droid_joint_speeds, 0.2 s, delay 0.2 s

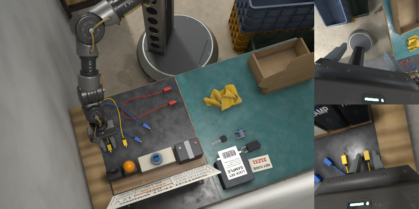R joints 82 128 -134 74 -11 12 -78, -23 -869 16, 31 -40 -86, -79 -61 0, 32. L joints 151 -7 -118 104 -35 50 -149, 384 -45 371, 0 0 -100, 0 -100 0, 110. Torso joints 725. Base. Camera 309 -1034 1301, -15 30 -94, 94 34 -4

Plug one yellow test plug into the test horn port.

[0.00, 0.00, 0.00, 0.00, 0.00, 0.00, 0.00, 1.00, 0.00, 0.00, 0.00, 0.00, 0.00, 0.00, 0.00, 0.00, 0.000, 0.000, 0.000, 0.00]
